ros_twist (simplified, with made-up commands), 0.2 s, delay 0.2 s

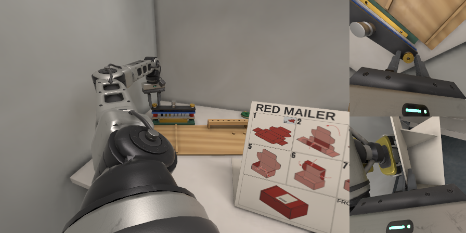R 241 -111 174, -47 35 -81, 87 0 -50, 3. L 148 753 117, 0 0 -100, -99 -15 0, 37. Base. Head 74 29. Camera 66 87 404, 25 84 -48, 96 -28 0

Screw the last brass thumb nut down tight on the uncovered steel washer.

right_twist: {linear: {x: 0.000, y: 0.000, z: 0.000}, angular: {x: 0.00, y: 0.00, z: 0.00}}
right_gripper: {position: 0.000}
left_twist: {linear: {x: 0.000, y: 0.002, z: 0.000}, angular: {x: 0.04, y: 0.00, z: 2.06}}
left_gripper: {position: 0.037}
cmd_vel: {linear: {x: 0.000, y: 0.000}, angular: {z: 0.00}}
head: {pan: 0.00, tilt: 0.00}
